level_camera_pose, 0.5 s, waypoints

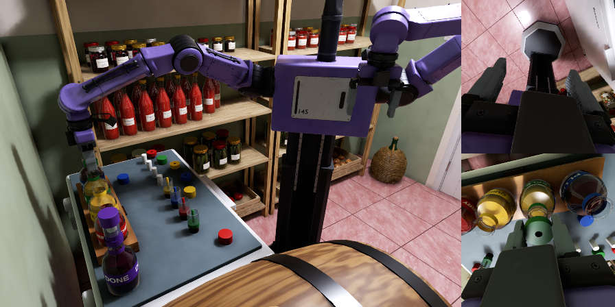R -439 475 828, 0 100 0, -52 0 86, 41. L 375 283 777, 0 100 0, -98 0 18, 94. Base. Camera 1522, 0 47 88, 100 0 0
R390619457500600500448500586041 L594571444500600500402500518094 B500500500

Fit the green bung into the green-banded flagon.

R390619457500600500448500586020 L593571444
